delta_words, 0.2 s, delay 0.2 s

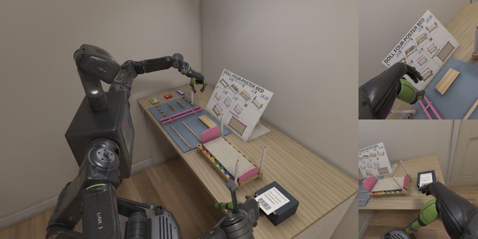R 133 658 447, -32 66 68, 94 18 28, 96, tips 15 -12 123, 21 106 124, 4 106 125, -13 107 122, -28 104 102. L 71 623 1189, 4 100 0, -99 4 -14, 26, tips 15 -26 124, 24 -67 125, 6 -68 125, -10 -40 66, -22 -39 59. Base. Camera 839, -4 57 82, 100 7 0

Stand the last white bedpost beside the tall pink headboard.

L left 21 down 3 away 101 ccw 12 open 1t500501500i500499500m500500500r500500499l500500499 B500500500
